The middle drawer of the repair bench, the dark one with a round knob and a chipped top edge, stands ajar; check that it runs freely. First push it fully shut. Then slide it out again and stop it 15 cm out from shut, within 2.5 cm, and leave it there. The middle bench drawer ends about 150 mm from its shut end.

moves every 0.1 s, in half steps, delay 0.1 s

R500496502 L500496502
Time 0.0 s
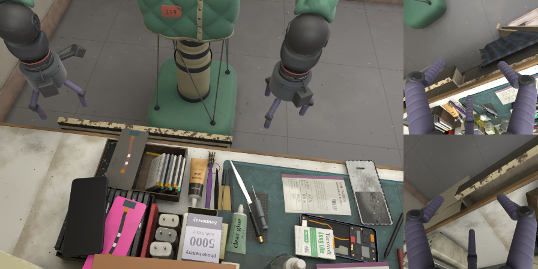C558 R413656372500600500599500488102e411542443 L550657368500600500599500488102e563537432

L488504513497500505500
L471514528491500514500
L449526549484500524500
L431534563476500533500
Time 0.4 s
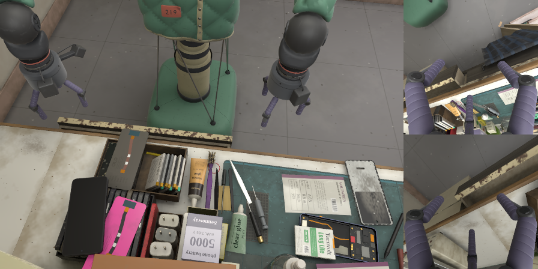C558 R414656372500600500599500488102e411542442 L547659370496600498599504488102e564536432

L424536568474500534500
L429534563474500532500
L436530556477498527500
L437530553476496521500
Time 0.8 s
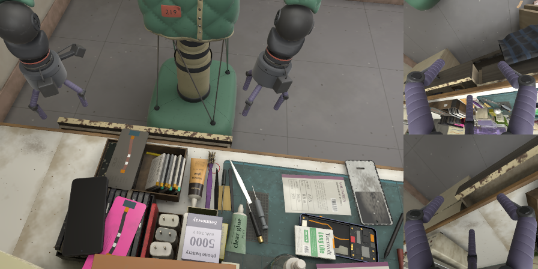C558 R413656373500600500599500488102e411542442 L534665381477596483597521486102e567534437

L430536559474494513500
L424542566471494506500
L413548575468492502500
L403552577464490501500
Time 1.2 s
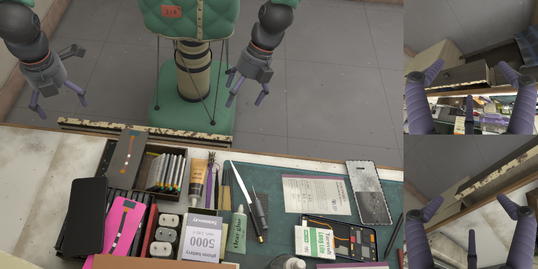C558 R414656372500600500599500488102e411542442 L524671389472591470596525486102e566536437

L397554574458488504500
L393554569455488507500
R500498502 L398550559451488510500
L404544548449490510500e399634463
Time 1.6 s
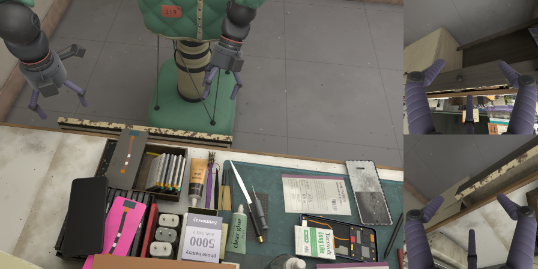C558 R413656372500600500599500488102e411542442 L506681402473580446596523486102e552551428

L415538532448492515500e411642471
L424530517448496517500
L435524503449498521500
L443518489449498521500
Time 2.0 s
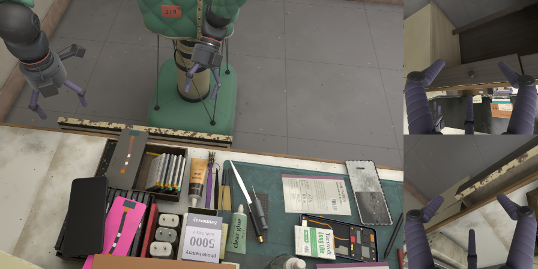C558 R413657373500600500599500488102e411542442 L494687405471563428595526483102e541567425

L452514475449498521500
L460508463451498520500
L470502453453500520500
L479498449459502519500
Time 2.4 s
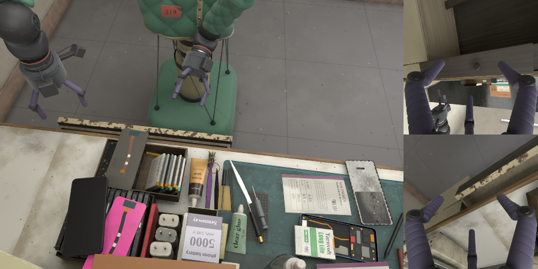C558 R413657373500600500599500488102e411542442 L486690400466534412592530476102e535592424

L489498464472502512500
L496496478
hold
hold
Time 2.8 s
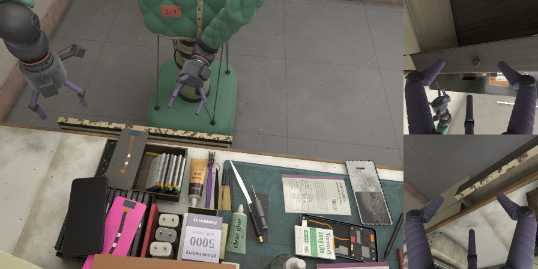C558 R413657372500600500599500488102e411542442 L485690395464522409590532472102e536598425

hold
hold
L500498502
hold
L501496504
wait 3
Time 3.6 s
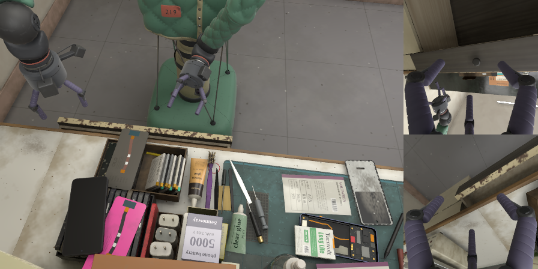C558 R413657373500600500599500488102e411542442 L485689396464521409590532471102e536598425

hold
L488500460489496504460
L478502421477490509460
L475502395467486511460
L478498400466486511500
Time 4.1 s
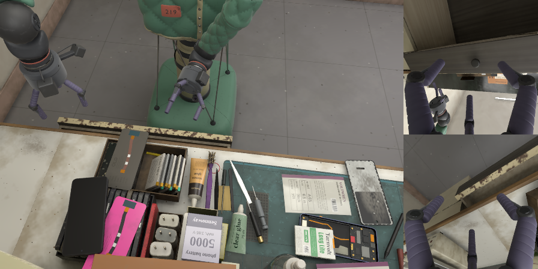C558 R413657373500600500599500488102e411542442 L482690386467511406590532472097e531603425

L486498419475490507462
L492496440486494503460
L496496462494498501460
L498496480500500500460
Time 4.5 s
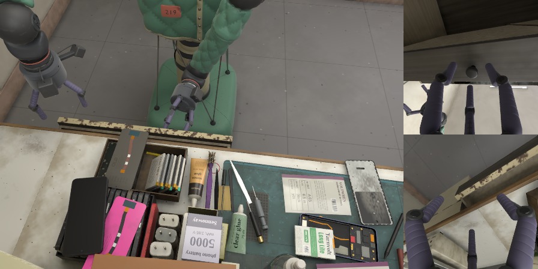C558 R413657372500600500599500488102e411542442 L480690375471500404591532472059e527608425

L500496492500500500460
L502496498500500500463
hold
hold
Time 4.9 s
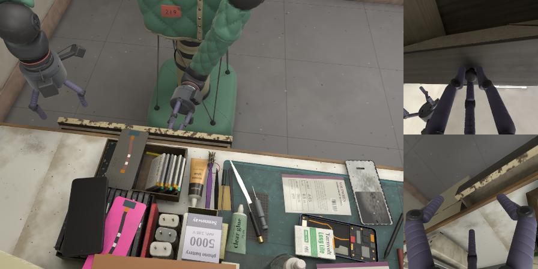C558 R413657373500600500599500488102e411542442 L480690374471500404591532472025e527608424

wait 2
L498496490
L498496478
L494496458
L492496438
L491496424
L490496422
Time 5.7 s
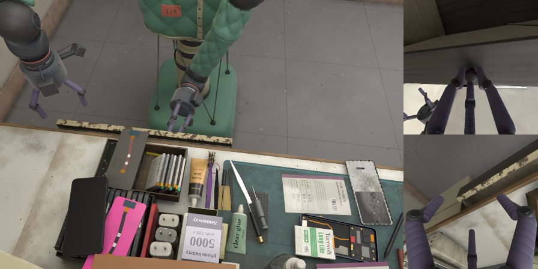C558 R414656373500600500599500488102e411542442 L480690370471500404591532472025e527608424

L492496432
L492496442
L495496454
L494496460
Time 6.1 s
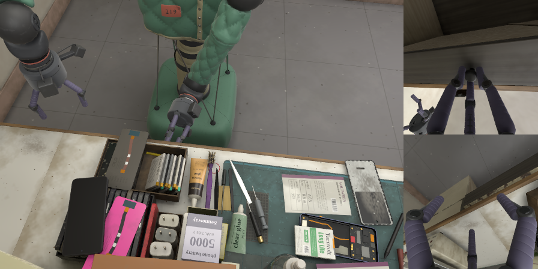C558 R413656373500600500599500488102e411542442 L478690360471500404591532472025e526608422

L496496470
hold
hold
hold
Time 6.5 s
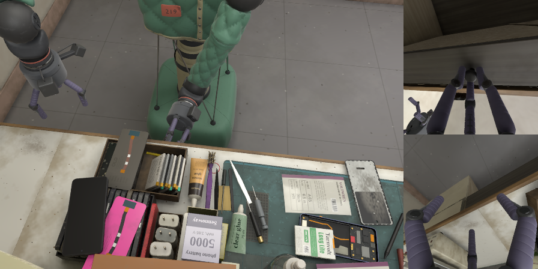C558 R414656373500600500599500488102e411542442 L478690358470500404590532472025e526609422

hold
hold
L500496498
L502496518
L506496552
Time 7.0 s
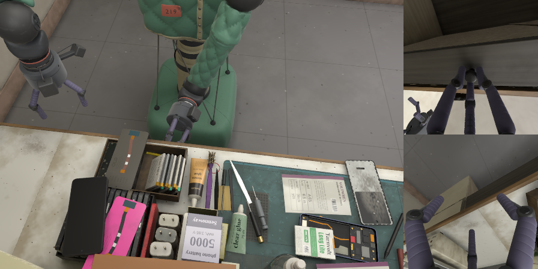C558 R413657373500600500599500488102e411543442 L478690358470500405590532472025e526608422

L510496588
L514496622
L516496638
L516496638
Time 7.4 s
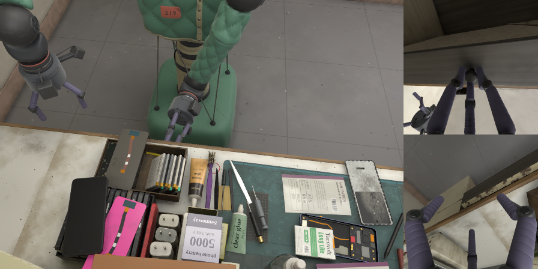C558 R413657372500600500599500488102e411542442 L479690366471500404591532472025e527608423

L516496631
L514496620
R500496500 L511496604
L509496586
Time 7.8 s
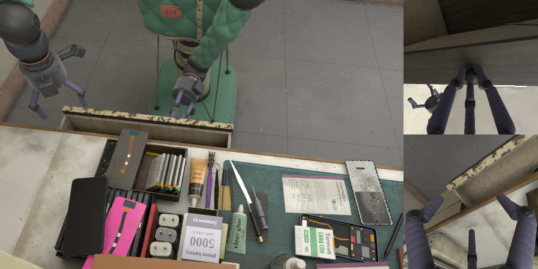C558 R413657373500600500599500488102e411542443 L481690387471500404591532472025e528610427

L508496568e503516505
L506496550
hold
hold
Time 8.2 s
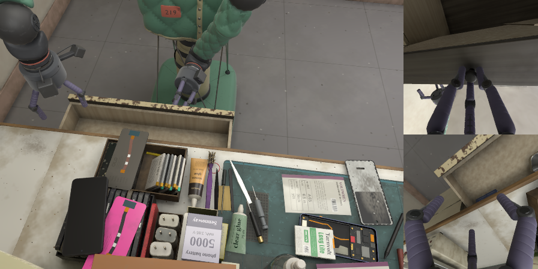C558 R413657372500600500599500488102e411542443 L482690395471500404591532472025e529612428

hold
hold
L502496518500500502516
hold
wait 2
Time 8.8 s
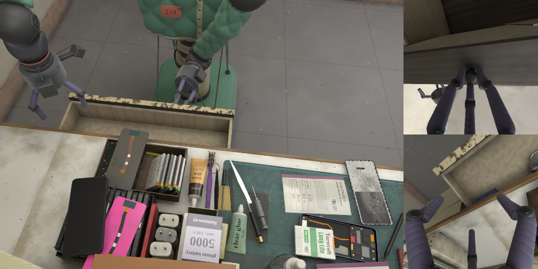C558 R413657372500600500599500488102e411542443 L482690395471500404591532472025e529612428

hold
L502498500
L504498507500500500540
R502496502 L509498525500500500540
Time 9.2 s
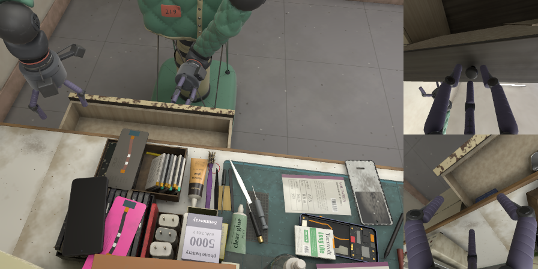C558 R413657372500600500599500488102e411542442 L483690397471500404590532472048e529612428

L521498551500500500540
R503496504 L531498573500500500538
L543498589
L552496596
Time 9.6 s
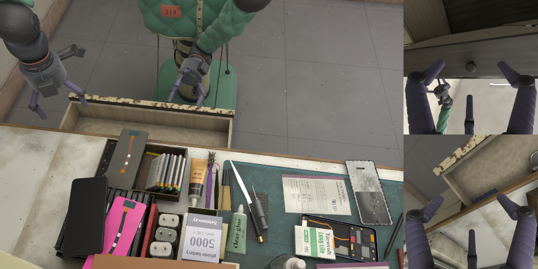C558 R413656372500600500599500488102e411542442 L486690405471500404591532472102e532614430

L553496589
L549496572
L537496550
hold
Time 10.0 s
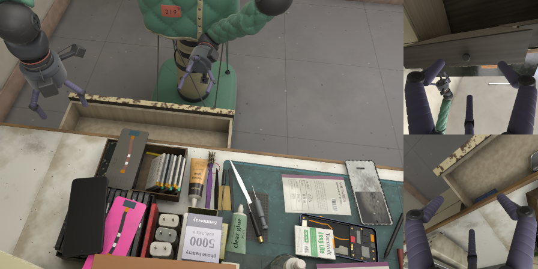C558 R413656373500600500599500488102e411542442 L494690419471501404591532473102e548622436

hold
hold
hold
hold
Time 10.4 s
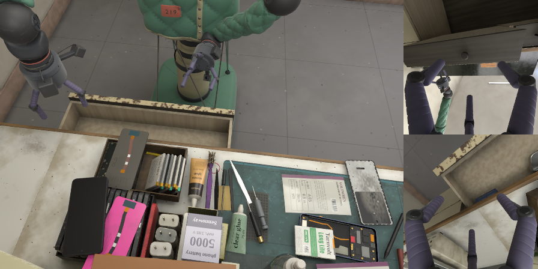C558 R413657373500600500599500488102e411542442 L495690421471500404591532472102e554624440

R500496502
hold
hold
hold
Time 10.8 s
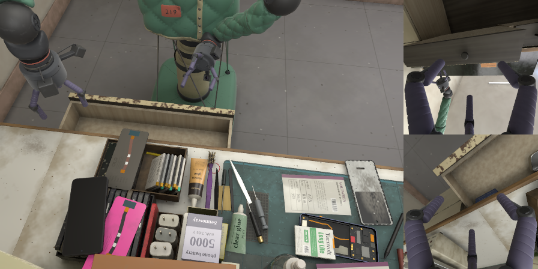C558 R413657373500600500599500488102e411542442 L496690421471500404591532472102e555624440

hold
hold
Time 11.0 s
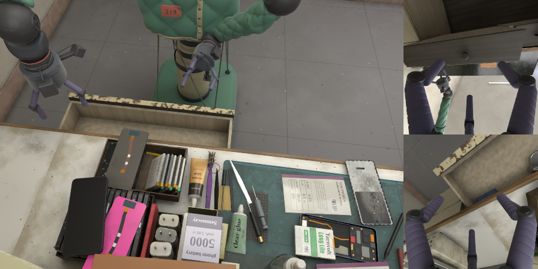C558 R413656373500600500599500488102e411542442 L496690421471500404591532472102e554624440

hold
hold
hold
hold
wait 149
done
